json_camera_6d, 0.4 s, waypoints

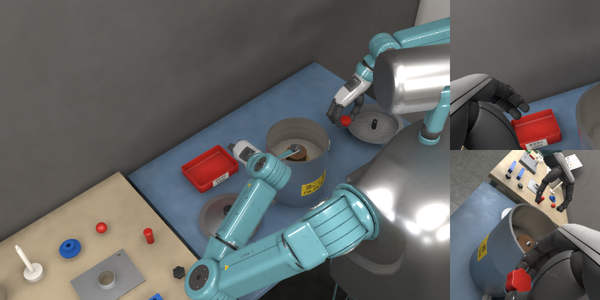R 335 -84 1475, 6 67 74, -91 34 -23, 25, tips 15 27 124, 21 67 125, 4 65 125. L 74 26 1413, 20 24 95, 76 57 -31, 68, tips 15 -5 125, 21 -88 126, 4 -88 125. Base. Camera 1283, -6 -67 -74
{"right": {"position": [0.335, -0.084, 1.475], "rotation": [0.405, 0.662, -0.630, -0.912, 0.340, -0.229], "gripper": 0.025, "thumb": [0.015, 0.027, 0.124], "index": [0.021, 0.067, 0.125], "middle": [0.004, 0.065, 0.125]}, "left": {"position": [0.074, 0.026, 1.413], "rotation": [0.620, -0.782, 0.070, 0.759, 0.574, -0.309], "gripper": 0.068, "thumb": [0.015, -0.005, 0.125], "index": [0.021, -0.088, 0.126], "middle": [0.004, -0.088, 0.125]}, "base": [0.000, 0.000, 0.000]}

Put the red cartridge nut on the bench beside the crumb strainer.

{"right": {"position": [0.384, -0.009, 1.580], "rotation": [0.046, 0.732, -0.679, -0.997, 0.079, 0.018], "gripper": 0.009, "thumb": [0.016, 0.043, 0.120], "index": [0.020, 0.057, 0.122], "middle": [0.004, 0.059, 0.123]}, "left": {"position": [0.115, -0.016, 1.407], "rotation": [0.882, -0.471, 0.018, 0.419, 0.768, -0.484], "gripper": 0.068, "thumb": [0.015, -0.006, 0.125], "index": [0.021, -0.088, 0.125], "middle": [0.004, -0.088, 0.125]}, "base": [0.000, 0.000, 0.000]}
